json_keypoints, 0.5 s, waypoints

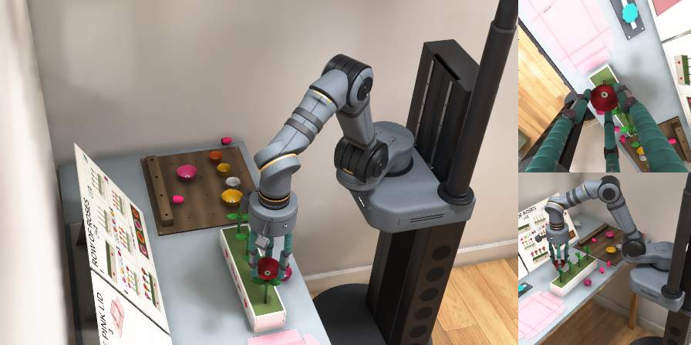R 458 290 169, 0 -1 -100, 98 21 0, 52. Base. Camera 821 1331 1332, -23 -74 -63, -96 27 5
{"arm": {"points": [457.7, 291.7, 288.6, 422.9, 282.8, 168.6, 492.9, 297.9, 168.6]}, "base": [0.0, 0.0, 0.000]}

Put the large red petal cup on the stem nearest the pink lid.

{"arm": {"points": [457.4, 290.7, 275.7, 425.3, 282.3, 155.7, 490.3, 296.3, 155.7]}, "base": [0.0, 0.1, 0.000]}
